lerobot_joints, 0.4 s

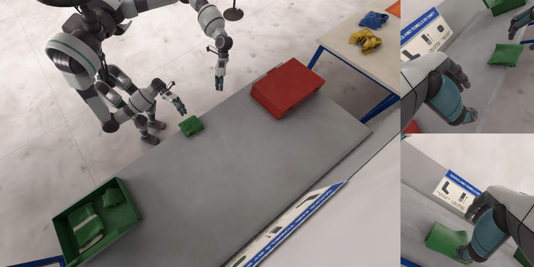R joints 19 15 -45 122 -73 -87 69, 558 -116 895, 61 -44 -66, 54 -38 75, 66, tips 21 15 153, 30 101 154, 5 101 154. L joints 108 47 -103 91 125 -39 -53, 752 107 975, 5 -17 -98, -24 96 -17, 48, tips 21 -24 154, 30 -92 155, 6 -93 155. Torso joints 499. Base. Camera 966 -697 1988, -20 38 -90, 95 32 -7
{"right_j1.pos": 19.2, "right_j2.pos": 15.5, "right_j3.pos": -44.9, "right_j4.pos": 122.2, "right_j5.pos": -73.3, "right_j6.pos": -87.1, "right_j7.pos": 69.3, "right_grip.pos": 55, "right_thumb_x.pos": 21.2, "right_thumb_y.pos": 14.9, "right_thumb_z.pos": 153.3, "right_index_x.pos": 30.3, "right_index_y.pos": 100.8, "right_index_z.pos": 154.3, "right_middle_x.pos": 5.5, "right_middle_y.pos": 100.9, "right_middle_z.pos": 154.3, "left_j1.pos": 108.4, "left_j2.pos": 46.5, "left_j3.pos": -103.2, "left_j4.pos": 90.9, "left_j5.pos": 125.2, "left_j6.pos": -38.9, "left_j7.pos": -52.8, "left_grip.pos": 41, "left_thumb_x.pos": 21.4, "left_thumb_y.pos": -23.7, "left_thumb_z.pos": 153.7, "left_index_x.pos": 29.7, "left_index_y.pos": -92.3, "left_index_z.pos": 154.8, "left_middle_x.pos": 6.3, "left_middle_y.pos": -92.7, "left_middle_z.pos": 154.7, "t1.pos": 499.1, "forward.pos": 0.0, "left.pos": 0.0, "turn_left.pos": 0.0}

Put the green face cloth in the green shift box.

{"right_j1.pos": 18.6, "right_j2.pos": 17.6, "right_j3.pos": -50.9, "right_j4.pos": 113.6, "right_j5.pos": -89.8, "right_j6.pos": -88.0, "right_j7.pos": 81.1, "right_grip.pos": 55, "right_thumb_x.pos": 21.3, "right_thumb_y.pos": 14.7, "right_thumb_z.pos": 153.3, "right_index_x.pos": 30.3, "right_index_y.pos": 101.0, "right_index_z.pos": 154.3, "right_middle_x.pos": 5.5, "right_middle_y.pos": 100.9, "right_middle_z.pos": 154.2, "left_j1.pos": 108.4, "left_j2.pos": 46.5, "left_j3.pos": -103.2, "left_j4.pos": 90.9, "left_j5.pos": 125.2, "left_j6.pos": -38.8, "left_j7.pos": -52.8, "left_grip.pos": 41, "left_thumb_x.pos": 21.4, "left_thumb_y.pos": -23.2, "left_thumb_z.pos": 153.6, "left_index_x.pos": 29.8, "left_index_y.pos": -93.0, "left_index_z.pos": 154.9, "left_middle_x.pos": 6.3, "left_middle_y.pos": -92.8, "left_middle_z.pos": 154.7, "t1.pos": 499.0, "forward.pos": 0.0, "left.pos": 0.1, "turn_left.pos": 0.0}
